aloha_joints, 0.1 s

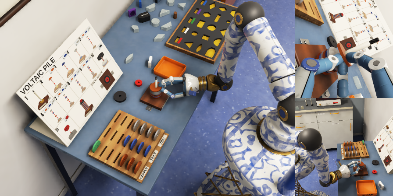R joints 22 65 8 124 -66 -83 50, 527 109 70, 67 74 -8, 67 -55 49, 3, tips 0 -9 145, 11 6 147, -6 1 145. Torso joints 570. Base. Camera -32 725 1171, 42 -40 -82, -69 -72 0
[0.391, 1.129, 0.132, 2.163, -1.145, -1.442, 0.868, 0.02, 0.000, -0.009, 0.145, 0.011, 0.006, 0.147, -0.006, 0.001, 0.145, 0.570, 0.000, 0.000, 0.000]

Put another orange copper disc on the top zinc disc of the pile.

[0.395, 1.127, 0.129, 2.167, -1.151, -1.446, 0.867, 0.03, 0.000, -0.011, 0.145, 0.011, 0.006, 0.146, -0.007, 0.002, 0.145, 0.570, 0.000, 0.000, 0.000]
